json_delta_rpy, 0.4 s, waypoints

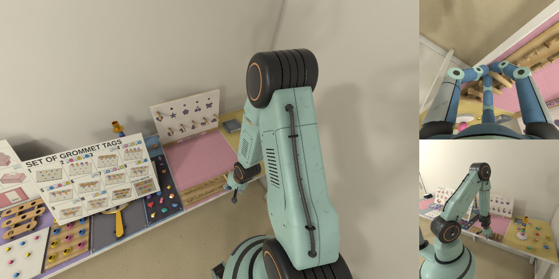R 325 -81 825, 22 0 -98, 92 34 21, 8, tips 0 -9 144, 13 4 145, -13 4 145. Base. Head -25 47. Camera 42 176 1562, 62 -29 -73, -42 -91 0

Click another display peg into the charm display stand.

{"arm": {"position": {"x": 0.9, "y": -0.4, "z": 6.0}, "rotation": {"roll": 0.0, "pitch": 0.1, "yaw": 0.6}, "grip": 0.00, "thumb": {"thumb_x": 0.0, "thumb_y": 1.5, "thumb_z": -0.7}, "index": {"index_x": -10.3, "index_y": -2.4, "index_z": -4.4}, "middle": {"middle_x": 9.9, "middle_y": -2.6, "middle_z": -4.5}}, "base": {"forward": 0.0, "left": -0.1, "turn_left": 0.0}, "head": {"pan": 0.4, "tilt": -0.1}}
